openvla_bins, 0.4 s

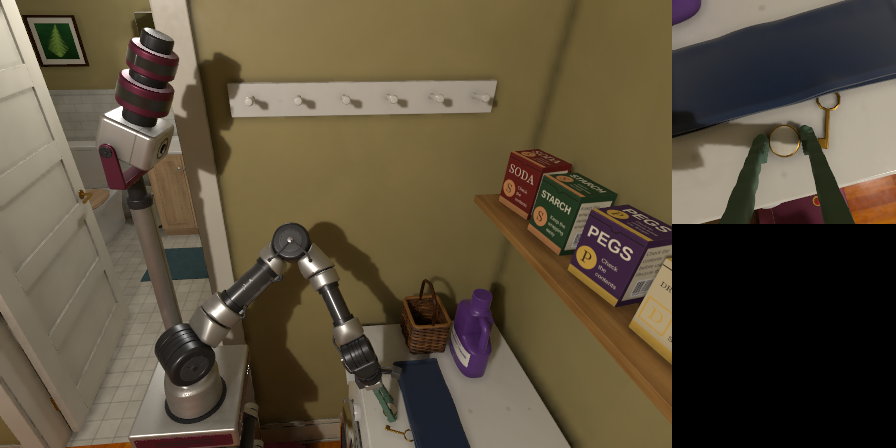R 158 541 1107, 39 79 48, 2 51 -86, 42. Camera 1048, 0 -86 -51

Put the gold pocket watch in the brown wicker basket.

130 99 116 128 127 126 96
